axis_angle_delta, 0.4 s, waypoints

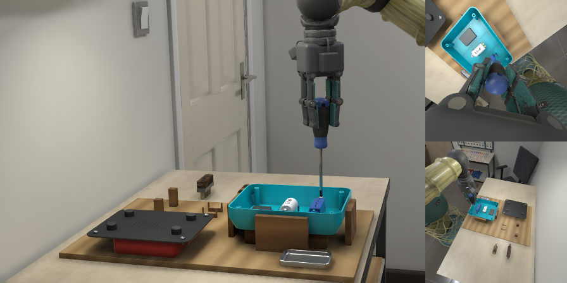R 534 -2 1097, 0 1 -100, -86 -51 0, 31. Base. Camera 395 1362 1339, 25 -95 -20, -97 -25 -4

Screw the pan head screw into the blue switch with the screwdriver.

position: 0.0 0.2 -0.4; rotation: 0.00 0.00 -1.00 51.3; gripper: 0.0
base: 0.1 0.0 0.0
